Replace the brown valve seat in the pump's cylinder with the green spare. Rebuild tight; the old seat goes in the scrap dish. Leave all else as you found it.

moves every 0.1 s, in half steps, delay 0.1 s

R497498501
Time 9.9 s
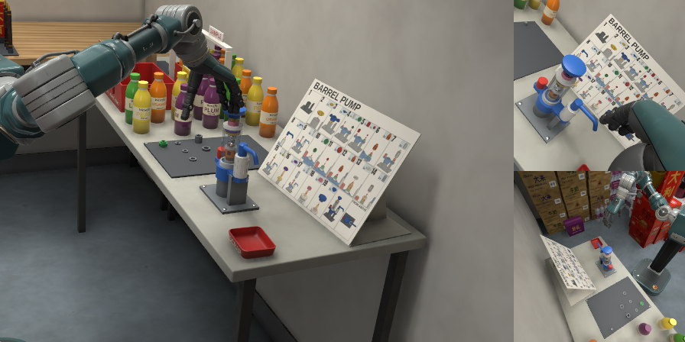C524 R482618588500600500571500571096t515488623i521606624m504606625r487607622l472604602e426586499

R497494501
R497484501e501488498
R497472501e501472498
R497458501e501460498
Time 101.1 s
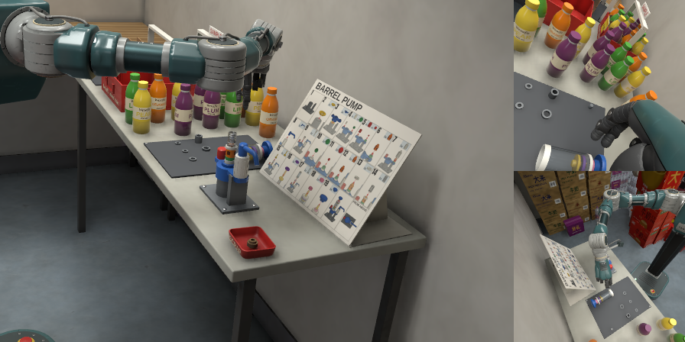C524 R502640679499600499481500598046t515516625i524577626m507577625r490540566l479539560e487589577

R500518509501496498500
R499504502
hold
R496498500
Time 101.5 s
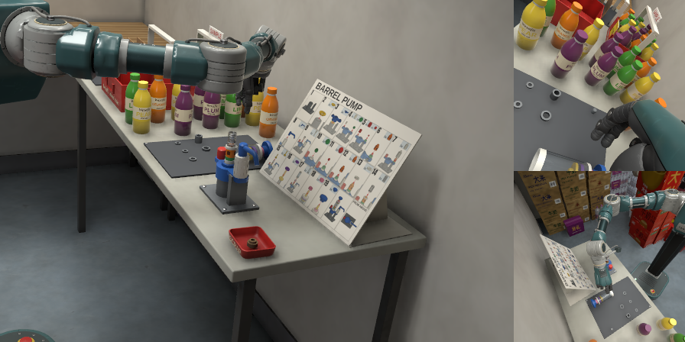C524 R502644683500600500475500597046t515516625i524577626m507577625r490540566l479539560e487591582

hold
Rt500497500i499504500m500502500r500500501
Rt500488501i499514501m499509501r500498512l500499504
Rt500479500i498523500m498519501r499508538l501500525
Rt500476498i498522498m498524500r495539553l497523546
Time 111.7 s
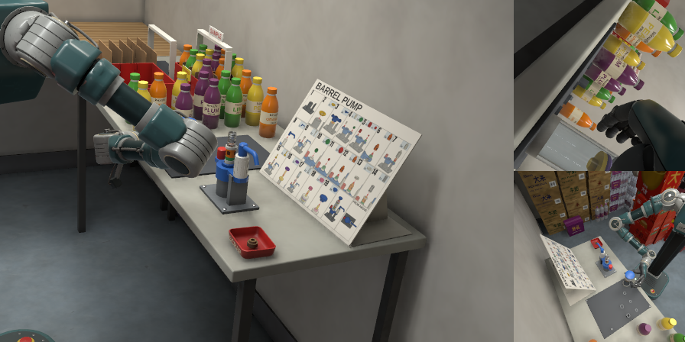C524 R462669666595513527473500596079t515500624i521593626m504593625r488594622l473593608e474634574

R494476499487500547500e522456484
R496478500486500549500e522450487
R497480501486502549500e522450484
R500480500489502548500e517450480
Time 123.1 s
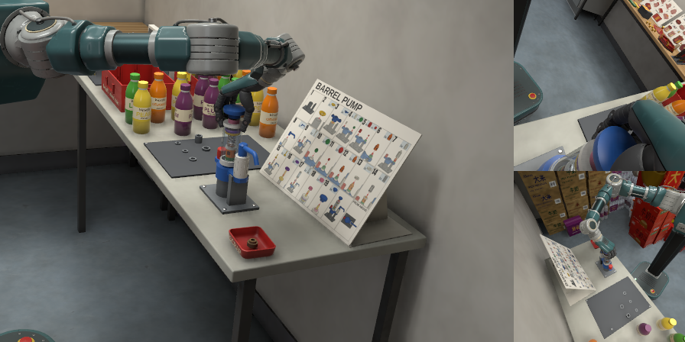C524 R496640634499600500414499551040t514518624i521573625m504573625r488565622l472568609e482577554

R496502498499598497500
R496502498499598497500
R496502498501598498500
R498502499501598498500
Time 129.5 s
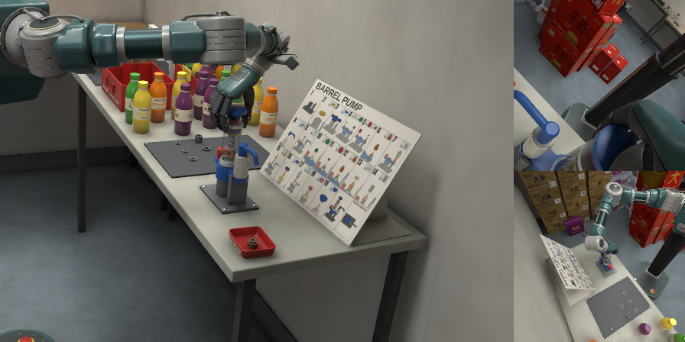C524 R497641634500600499424499435043t515516625i521575626m504574626r488573622l472575610e486577580

R498500499501542498500t501517497i500493498m500497498
R498502499500568500500t502531492i499487497m500494497
R496502500500586500500t504536489i499483496m500490497
R494502499501594498500t504534490i499482496
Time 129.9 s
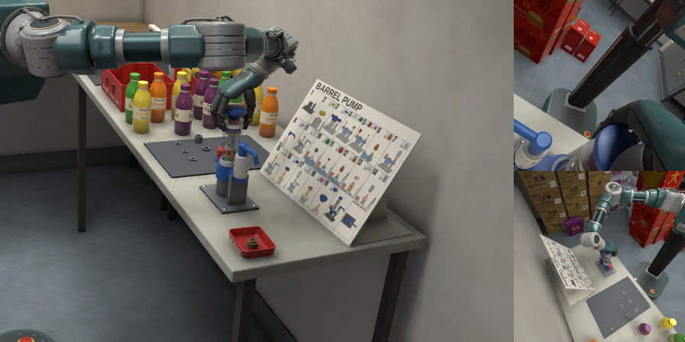C524 R497641634500600499406500467041t515519624i521574625m504575626r488569621l472571610e486579575

R494502499501596498500t504534489i499479495m501486496r500498500l500497500
R494502499501596498500
R496502500500596500500
R496502500500598500500
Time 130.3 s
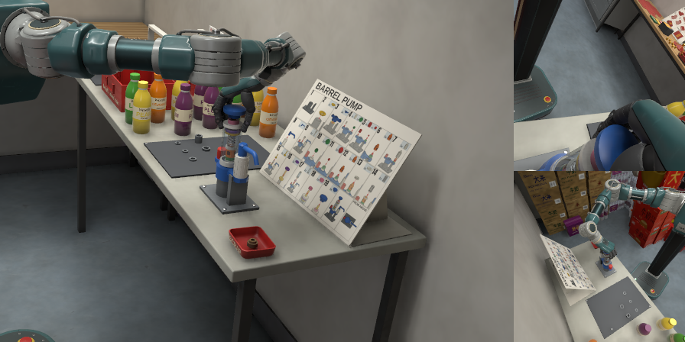C524 R496641634500600499407501536040t515519624i521574625m504574625r488567621l472569610e484582560

R496502500501598498500
R496502500499596497500
R496502498499596497500
R498502499499598497500
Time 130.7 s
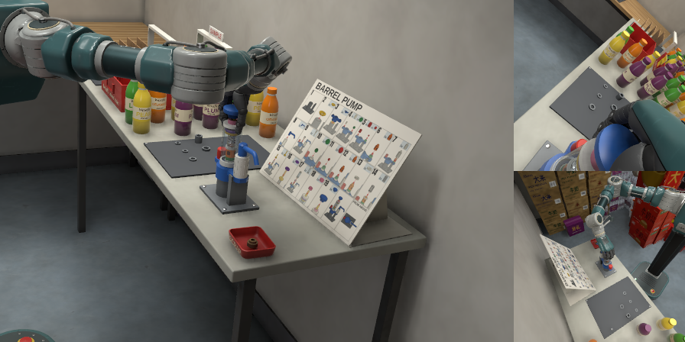C524 R496641634499600499453501588040t515519624i521574625m504575625r488567621l472568610e478585542

R498504499499598497500
R497504501499596497500
R497504501497596496500
R498504499497598496500
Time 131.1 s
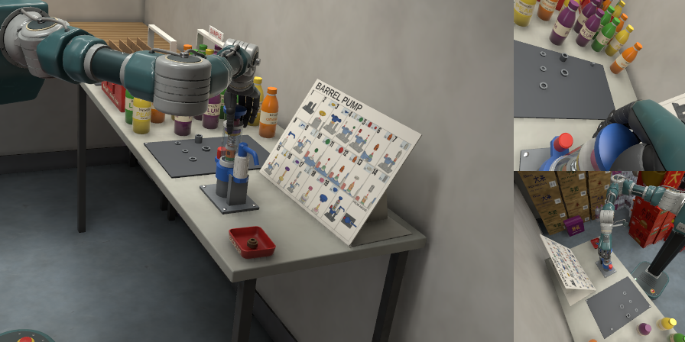C524 R496641634499600500522500597040t515520624i521575625m504575625r488567621l472568610e472587531

R498504499498598499500
R500502500498598499500
R500504500496598498500
R500504500496598498500
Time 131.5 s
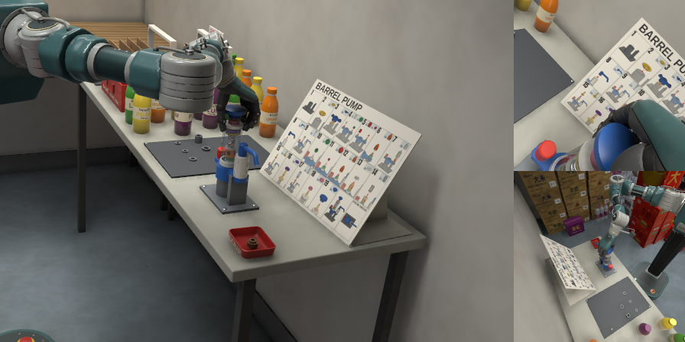C524 R496641635499600501581500559040t516520624i521575625m504574625r488567621l472568610e474586535

R500502500496598498500
R500502500496598498500
R501502498496598498500
R499502497496598498500
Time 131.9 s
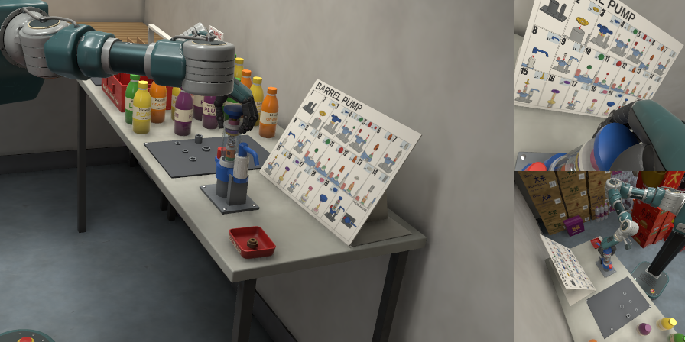C524 R496641635500600501600500491040t516519624i521574625m504574625r488567621l472568610e482584552

R499502497496598500500
R499502497497596501500
R497502496498590499500
R497500496498576499500
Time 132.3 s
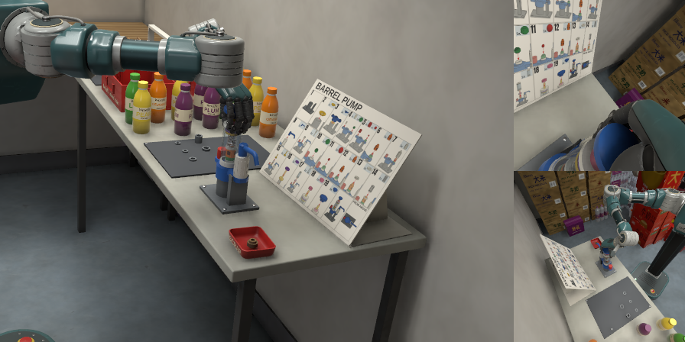C524 R497641635500600501570501429040t516519624i521574625m504574625r488567621l472568610e486585569

R496500498497554501500
R496500498497528501500
Rt502534489
hold
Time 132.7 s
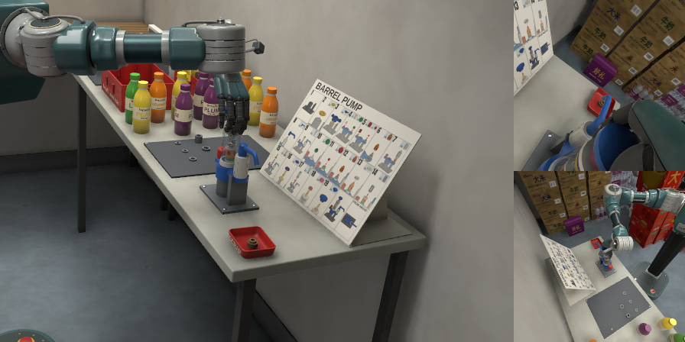C524 R497641634500600500543500410040t516519624i521574625m504574625r488567621l472568610e486580577

hold
Rt500520496i500488498m500493498e499490502
Rt500502500i500499500m500499500e498484504
Rt500499500i500501500m500501500r500501500l500501500e497480505
R498500499500494500500t500499500i500502500m500502500r500502500l500502500
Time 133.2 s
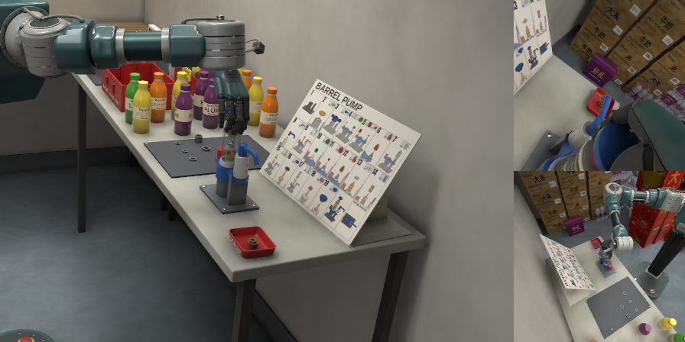C524 R497641634500600500543500410042t516518624i521574626m504574626r488567621l472568610e486578577

R497500501500474500500t500499500i500502500m500502500r500503500l500503500e495472493
R497500501500448500500t500499500i500503500m500503500r500503500l500504500
R495498502500420500500t499493500i500507500m500507500r500512500l500511500e494482459
R496498500500400500500t499491500i500508500m500508500r500514500l501513500
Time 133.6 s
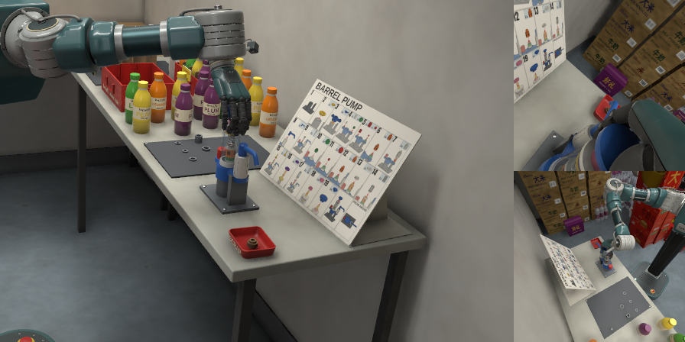C524 R497642634500600500559500419047t516516625i521577626m504577626r488570621l472571610e485574575

R496498500500392500500t499494500i500505500r500512500
R496498500500390500500t500498500l501506499
R496498500500388500500t500501500l500504499
R496498500500388500500
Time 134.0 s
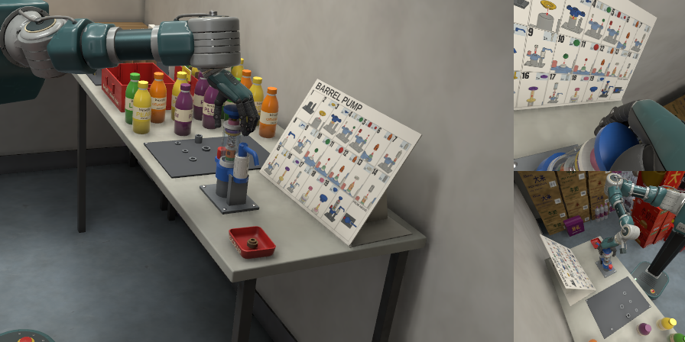C524 R496642634500600499596500473061t515508625i521584626m504584626r488584621l473584610e483575558

R496498500502394501500
R496498500502398501500
R496498498502404501500
R498498499502412501500
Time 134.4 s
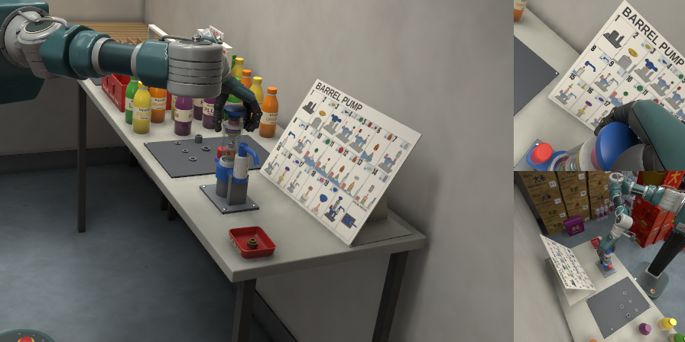C524 R496641634500600498581501559061t515509625i521584626m504585626r488585621l473587609e475582537

R498498499502418501500e481508475
R498498499502420501500
R498496499502420501500
R496500498502418501500
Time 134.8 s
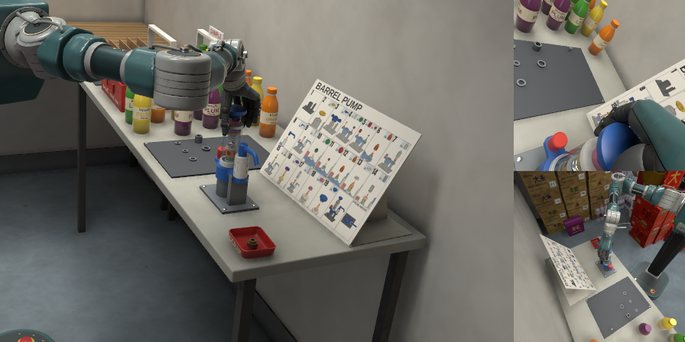C524 R495641634500600499531501595061t515509625i521584626m504585626r488585621l473587609e472585531

R498498499502416501500e517486529
R498498499500414500500
R498496499500406500500
R496498498500396500500
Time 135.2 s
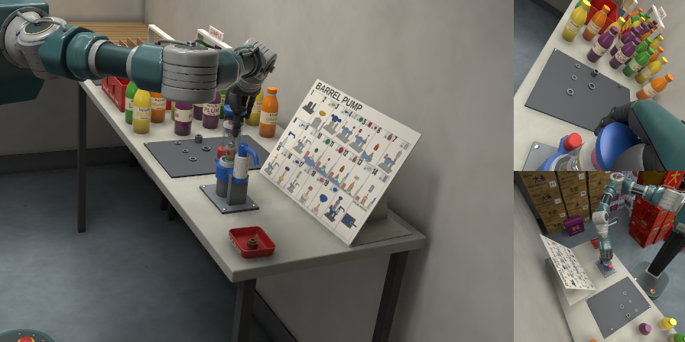C524 R496641634500600499471501596061t515509625i521584626m504585626r488585621l473587609e475582537

R496498500502390501500e536486588
R496498500500388500500
R497498501500388500500
R498498499499388502500e521490600
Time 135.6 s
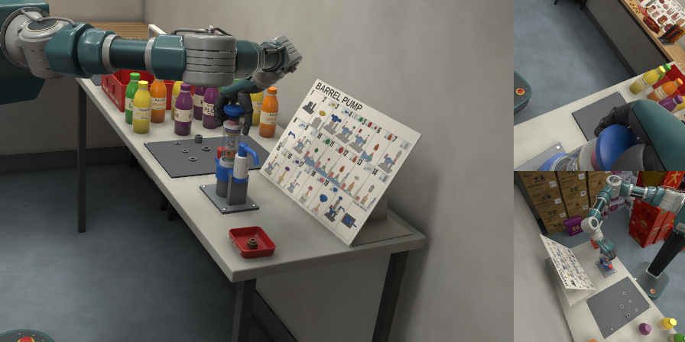C524 R496641633501600500412501548061t515509625i521584626m504585626r488585621l473587609e482580554

R498498499498388499500
R498498499498388499500
R498498499498402499500e504494567
R500498500498424499500
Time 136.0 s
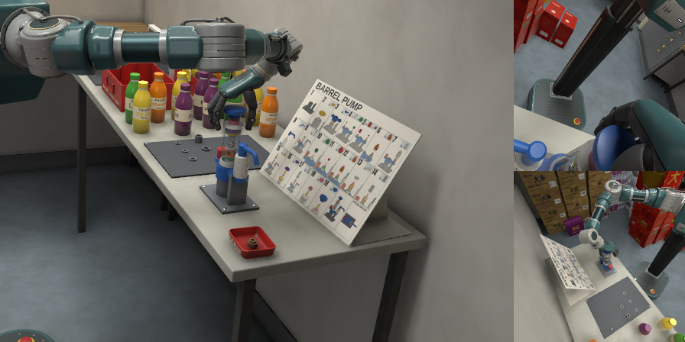C524 R496641634500600501405500468061t515509625i521584626m504585626r488585621l473587609e486579573

R498498499498454499500
R498500499498480499500
hold
hold
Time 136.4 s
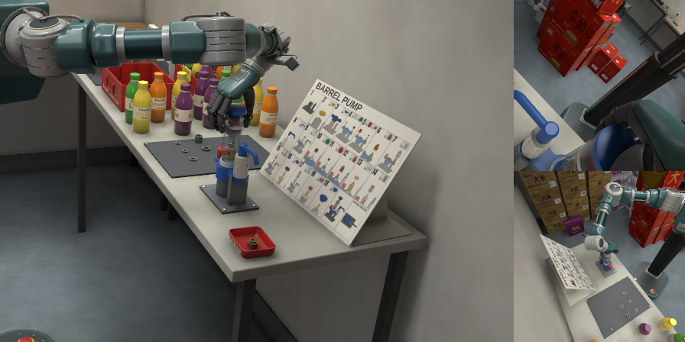C524 R496641634499600500424499436061t515509625i521584626m504585626r488585621l473587609e486578579

Rt500501500m500499500r500499500l500497500
Rt500507500i500494500m500493500r500493500l500492500
Rt500512500i500489500m500488500r500488500l500487500
Rt500511500i500489500m500487500r500488500l500487500
Rt500511500i500488500m500487500r500488500l500488500
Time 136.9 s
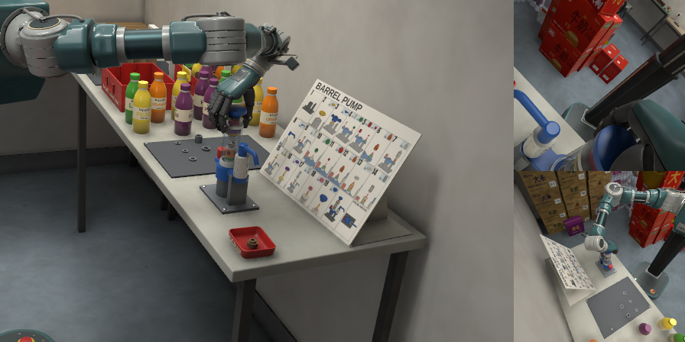C524 R497641634500600499424499435049t515515625i521579626m504578626r488578621l473579609e486577580

R496498500501518498500t500501499i500498499m500499499r500495500l500497500
R496500500501544498500t501516497i499493498m500496498r500499500
R496502498501568498500t502530491i499487496m500493496
R496502498500584500500t503536489i499483496m501490497
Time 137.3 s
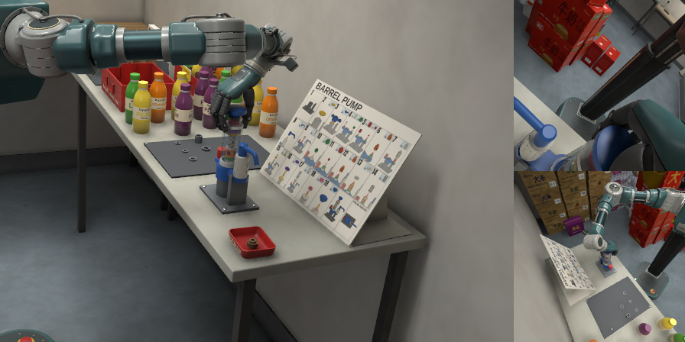C524 R496641634500600500415500447042t515517625i521574625m504574626r488569621l473570609e486578577

R494502499500594500500t503534490i499482496m501490497
R494502499500596500500t504534489i499479495m501487497r500497500l500498500
R496502500501598498500
R496502500501598498500r500498500
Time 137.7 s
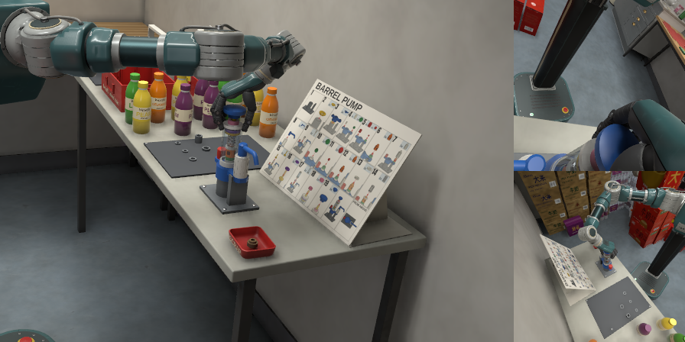C524 R496641634500600499401500510040t515520624i521574625m504575625r488569621l472571609e485581564

R496502500501596498500
R496502500501596498500
R497504501499598497500
R497504501499598497500
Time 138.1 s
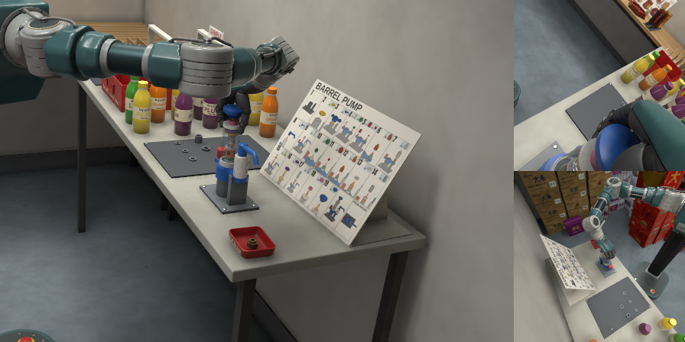C524 R496641634500600499432501573040t515520624i521574625m504575626r488567621l472569609e480584546

R497502501499596497500
R497504501499596497500
R497504501498598499500
R498504499498598499500
